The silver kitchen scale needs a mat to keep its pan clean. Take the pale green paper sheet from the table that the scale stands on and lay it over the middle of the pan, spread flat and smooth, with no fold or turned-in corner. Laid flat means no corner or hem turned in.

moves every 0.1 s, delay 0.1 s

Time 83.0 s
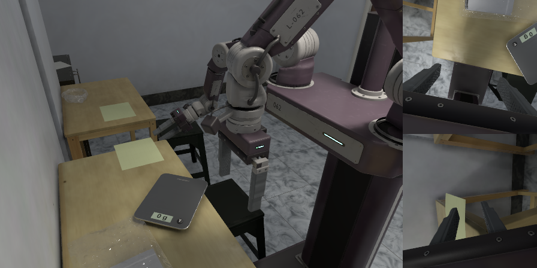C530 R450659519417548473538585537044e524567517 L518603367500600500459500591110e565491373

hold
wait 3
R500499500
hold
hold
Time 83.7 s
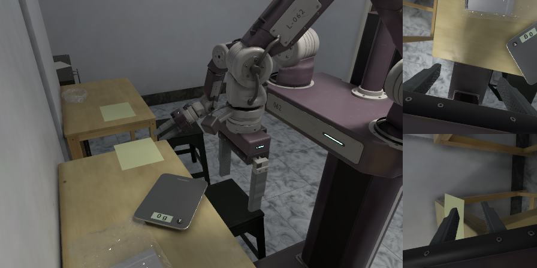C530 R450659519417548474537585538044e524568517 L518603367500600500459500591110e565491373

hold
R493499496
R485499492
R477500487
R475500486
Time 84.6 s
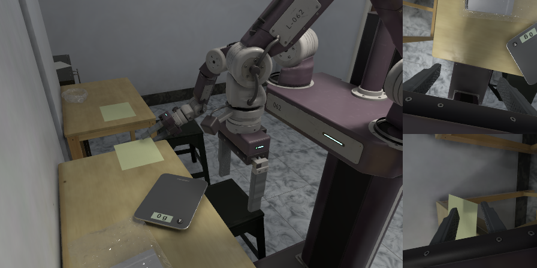C530 R437660513417549473538585538022e517571510 L518603366500600500459500591110e565491373

R501491500
R501492499
R501494499
hold
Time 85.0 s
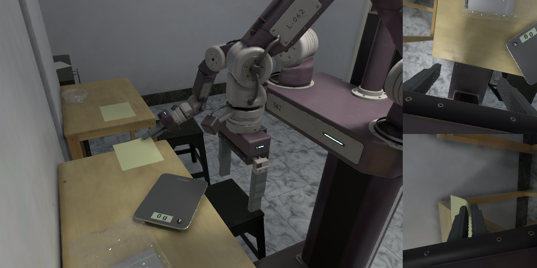C530 R437657513417549474538585537008e517567510 L518603367500600500459500591110e565491373

hold
R501499500500500500495
hold
hold
hold
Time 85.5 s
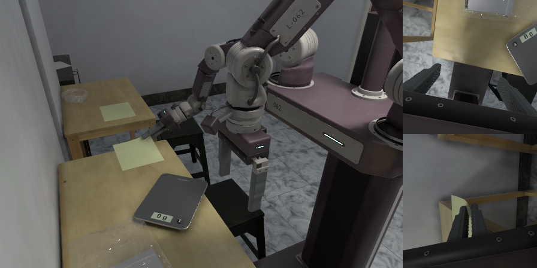C530 R437657513417549474538585537001e517567510 L518603367500600500459500591110e565491373

hold
hold
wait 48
R502499499
hold
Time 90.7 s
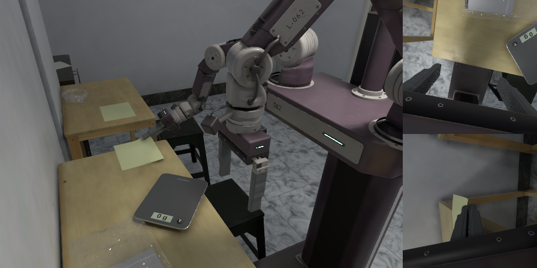C530 R437657513417549474538585537001e517567510 L518603367500600500459500591110e565491373

hold
hold
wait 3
R501490498501500501500
R502481496503499502500
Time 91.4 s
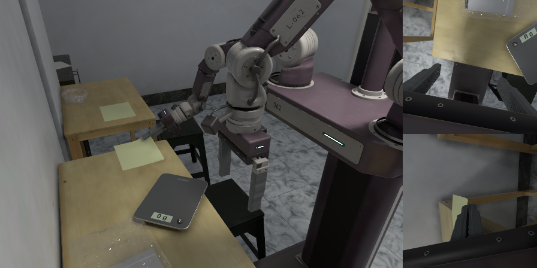C530 R437656513417549474537585538002e516566510 L518603367500600500459500591110e565491373

R502472494504498504500
R503465492505497504500
R506456489506494505500
R510450485507491505500
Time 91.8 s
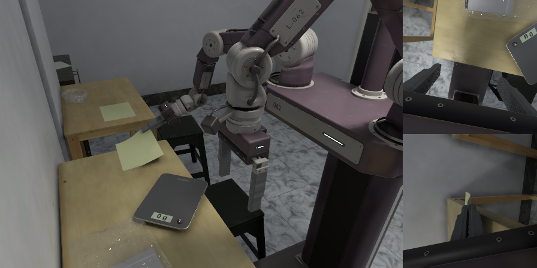C530 R438642510415546474531583546001e515551511 L518603366500600500459500591110e565491373

R514448483508488504500
R518449481508486503500
R520450480507484503500
R521452478506483504500
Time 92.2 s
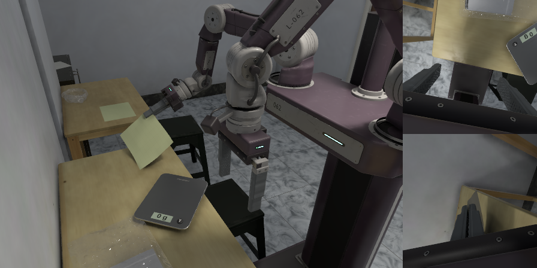C530 R444624503418546466520579558001e516535511 L518603366500600500459500591110e565491373

R523454475503483504500
R524456472501484503500
R523461473500485503500
R521467476500487503500
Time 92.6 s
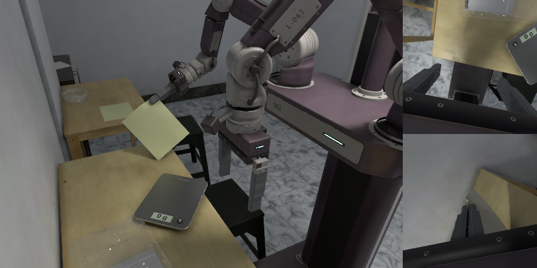C530 R454603492426544449501576565001e523515508 L518603367500600500459500591110e565491373

R517474481500489502500
R512480485499492502500
R507489492499495501500
hold
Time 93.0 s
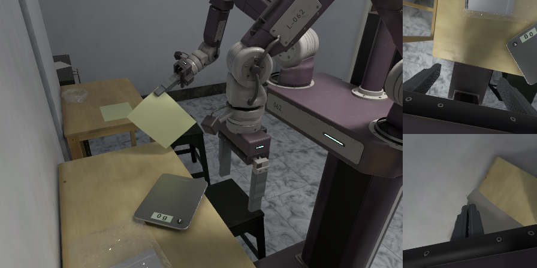C530 R459595486431542441492576564001e526509506 L518603366500600500459500591110e565491373

hold
R501499499
hold
hold
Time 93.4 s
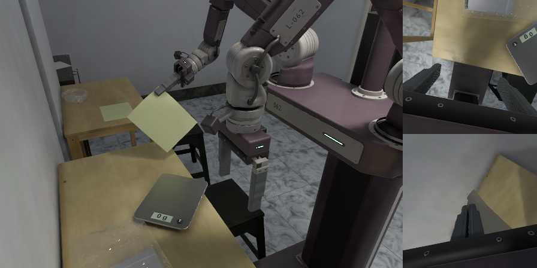C530 R459595486431542441492577564001e526510506 L518603367500600500459500591110e565491373

hold
hold
hold
hold
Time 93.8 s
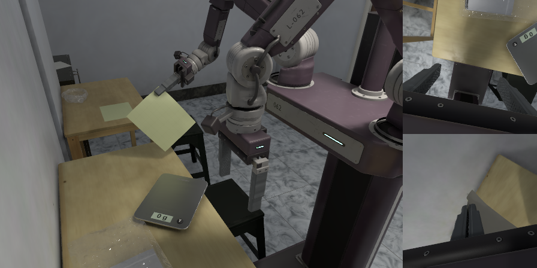C530 R459595486431542441492577564001e526510506 L518603367500600500459500591110e565491373

hold
hold
R504498488500497500500
R508498475500494500500
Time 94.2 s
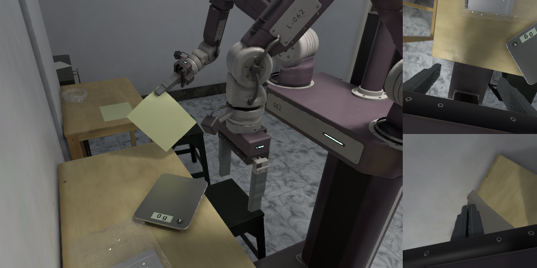C530 R459595486431542440491577564001e526510506 L518603367500600500459500591110e565491373

R510497464500492500500
R512497458500491501500
R514496451500489501500
R515496446500487500500
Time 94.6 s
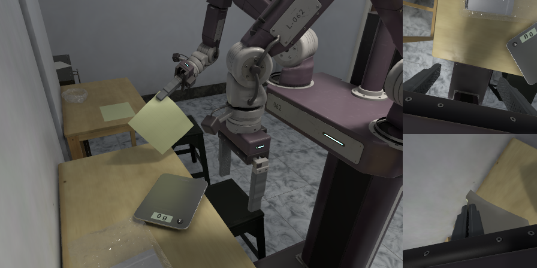C530 R464595467440542432482576562001e523507500 L518603366500600500459500591110e565491373

R516496443500486500500
R517496441500486500500
R517496441500486500500
R517496442500486500500
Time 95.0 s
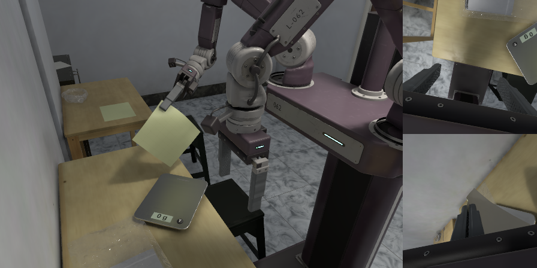C530 R470593443455542422471576558001e518504488 L518603366500600500459500591110e565491373

R517499442499486500500
R517502443499487500500
R516504448500489500500
R514505454500491500500
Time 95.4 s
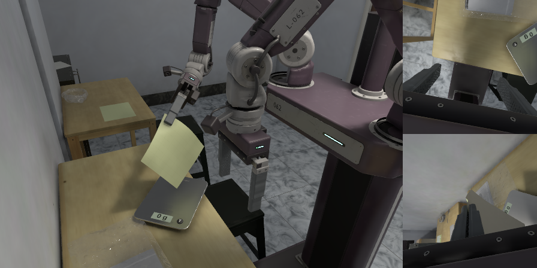C530 R476594423468542415462576552001e514504478 L518603366500600500459500591110e565491373

R512506462499493500500
R510505469499494500500
R507504476500495500500
R505503483500496501500
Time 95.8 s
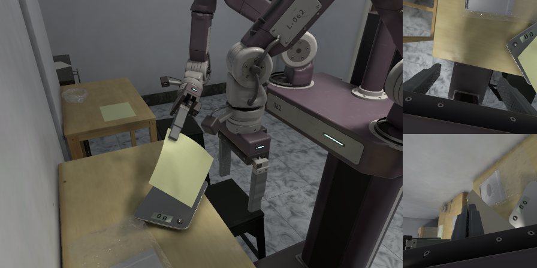C530 R480597407477542412457577548001e511506468 L518603366500600500459500591110e565491373

R500506493
R495510502500500501500
R490513510501502501500
R485514516501503501500
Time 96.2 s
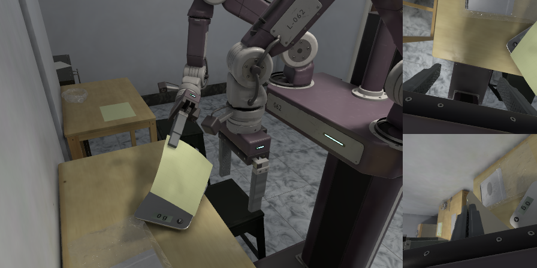C530 R478601406478542412455576548001e508510466 L518603366500600500459500591110e565491373

R480516521501504501500
R478520525501505501500
R477526529501506500500
R478531531500507499500
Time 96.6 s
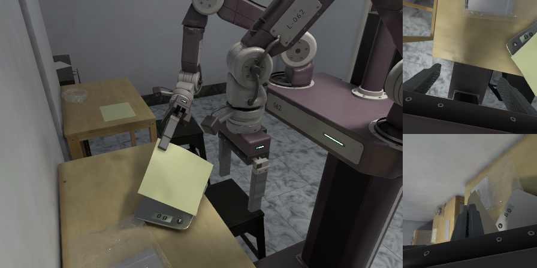C530 R469610416472543414458575551001e503519473 L518603366500600500459500591110e565491373

R482534531500509495500
R487536529501511491500
R492535524500512488500
R497532520499511488500
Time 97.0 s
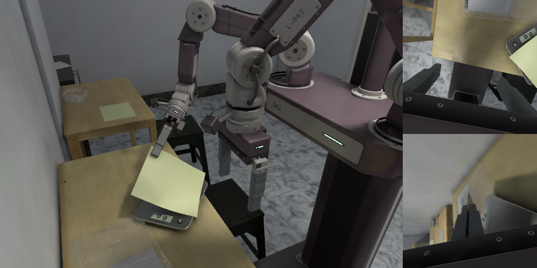C530 R462625428466546418474580555001e500532481 L518603367500600500459500591110e565491373

R499529516498509490500
R500527513497507491500
R500524510496505493500
R500520508496504495500
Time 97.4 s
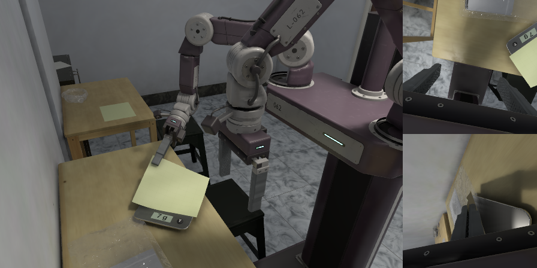C530 R462637434464546419491585553001e500543485 L518603366500600500459500591110e565491373

R500514505497503497500
R500509503498502498500
R501504501
hold
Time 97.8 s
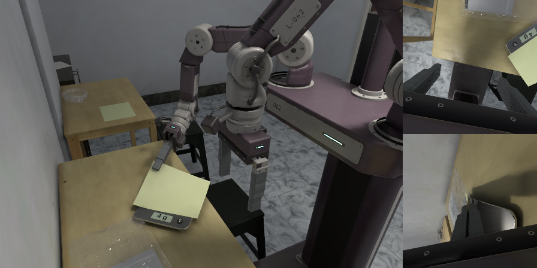C530 R461641436463545418495587550001e500549487 L518603366500600500459500591110e565491373

hold
hold
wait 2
R501499500500500500540
R501499500500500500540
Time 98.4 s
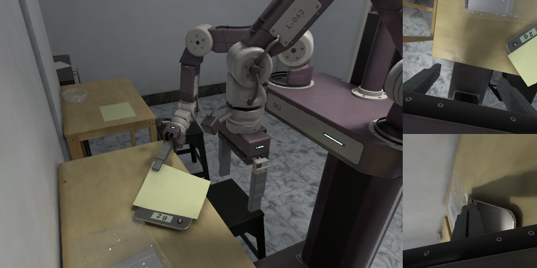C530 R461641436463545419495587550001e500549487 L518603367500600500459500591110e565491373

R501499500500500500540
R501499499500500501519
hold
R502499499500500500500
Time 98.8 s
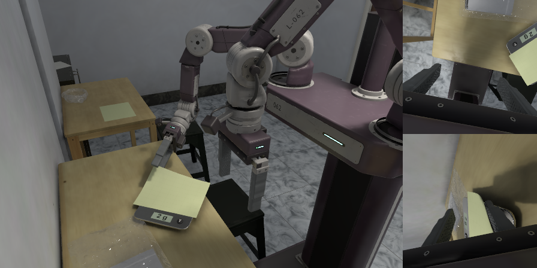C530 R461641436463545419495587550060e500549487 L518603366500600500459500591110e565491373

R501500500502501498500
R500501500506501495500
R500502499509501492500
R500504499511502490500
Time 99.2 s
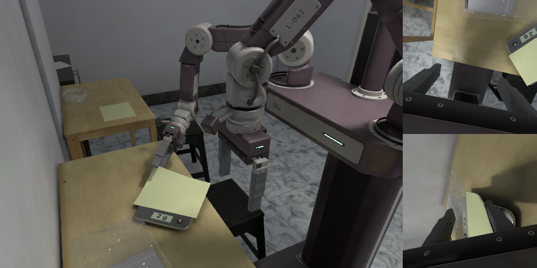C530 R461642436464551421499584554060e499544484 L518603367500600500459500591110e565491373

R500504499512502489500
R500504499512502489500
R500504500512502489500
R501504500512502489500
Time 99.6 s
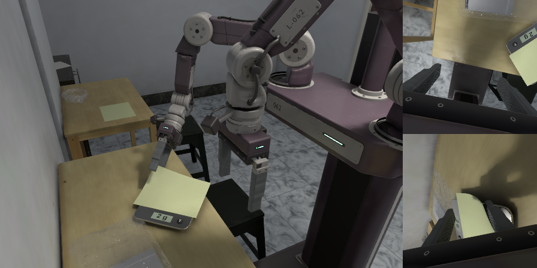C530 R461644436471568432514573567060e499536477 L518603366500600500459500591110e565491373

R500502500511501490500
R500502500510501491500
R501501501508501493500
R503500504
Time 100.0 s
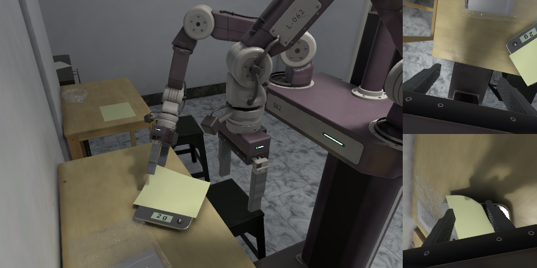C530 R461646436481581444525559577060e499532471 L518603366500600500459500591110e565491373

R504498508502499499500
R506498512
R507498514501498500500
R507498516501498500500
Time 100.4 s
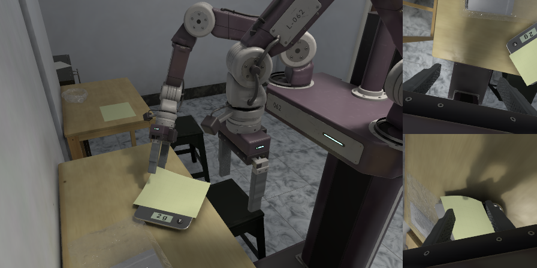C530 R462645440483583446525557579060e499531474 L518603366500600500459500591110e565491373

R507494516501497500500
R507486513500495500500
R508477511499494500500
R508471512499493500500
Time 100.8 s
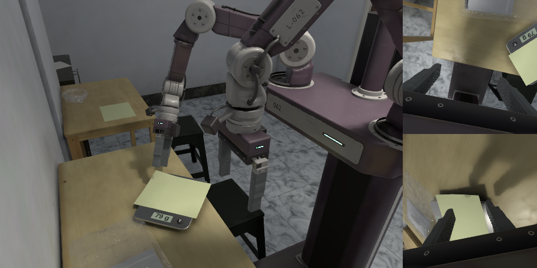C530 R464642446486583446521556580060e501526478 L518603367500600500459500591110e565491373

R509470513500492500500
R509472512500492500500
R507476510499494499500
R505481508499495499500
